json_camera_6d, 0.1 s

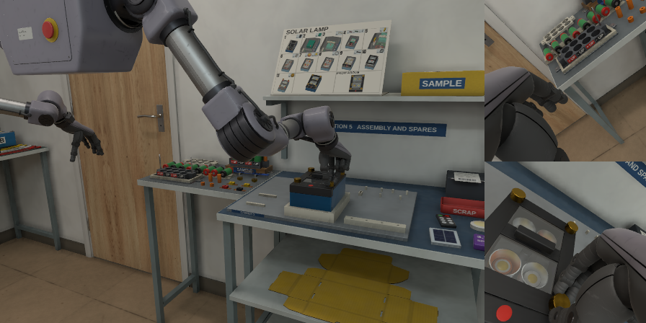R 266 58 1108, 3 97 25, 63 -21 75, 13, tips 14 32 124, 22 60 125, 5 60 126, -12 43 56, -28 40 51. L -569 -23 1337, 3 97 23, -48 22 -85, 96, tips 15 12 123, 26 -105 124, 5 -106 125, -16 -106 122, -40 -102 103. Base. Camera 451, -3 -97 -23
{"right": {"position": [0.266, 0.058, 1.108], "rotation": [-0.775, -0.135, 0.617, 0.631, -0.210, 0.747], "gripper": 0.013, "thumb": [0.014, 0.032, 0.124], "index": [0.022, 0.060, 0.125], "middle": [0.005, 0.060, 0.126], "ring": [-0.012, 0.043, 0.056], "little": [-0.028, 0.040, 0.051]}, "left": {"position": [-0.569, -0.023, 1.337], "rotation": [0.878, 0.085, -0.471, -0.477, 0.220, -0.851], "gripper": 0.096, "thumb": [0.015, 0.012, 0.123], "index": [0.026, -0.105, 0.124], "middle": [0.005, -0.106, 0.125], "ring": [-0.016, -0.106, 0.122], "little": [-0.040, -0.102, 0.103]}, "base": [0.000, 0.000, 0.000]}

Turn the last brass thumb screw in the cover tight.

{"right": {"position": [0.266, 0.058, 1.108], "rotation": [-0.775, -0.135, 0.617, 0.631, -0.210, 0.747], "gripper": 0.000, "thumb": [0.017, 0.038, 0.122], "index": [0.022, 0.057, 0.124], "middle": [0.005, 0.057, 0.125], "ring": [-0.012, 0.043, 0.056], "little": [-0.027, 0.040, 0.051]}, "left": {"position": [-0.569, -0.023, 1.337], "rotation": [0.878, 0.085, -0.471, -0.477, 0.220, -0.851], "gripper": 0.096, "thumb": [0.015, 0.012, 0.123], "index": [0.026, -0.105, 0.124], "middle": [0.005, -0.106, 0.125], "ring": [-0.016, -0.106, 0.122], "little": [-0.040, -0.102, 0.103]}, "base": [0.000, 0.000, 0.000]}
